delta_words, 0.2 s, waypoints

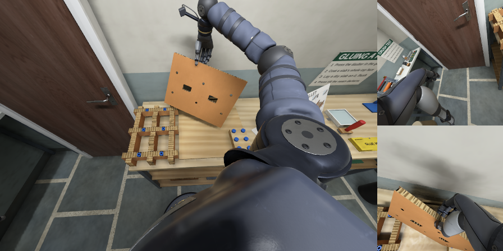R 43 347 633, -23 90 -36, 32 42 85, 9, tips 14 34 124, 22 58 125, 4 59 124, -12 59 122, -27 57 109. L -534 467 -66, 0 100 0, 61 0 -79, 96, tips 15 12 123, 21 -106 124, 4 -106 125, -13 -107 122, -28 -104 102. Base. Head -38 55. Camera 724, 0 82 57, 100 0 0

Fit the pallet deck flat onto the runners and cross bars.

R left 23 down 26 near 32 tipnear 16 cw 17 tipleft 9 close 9t501530486i499485494m500494497r500493497l499501501 L right 0 B500500500 E501500
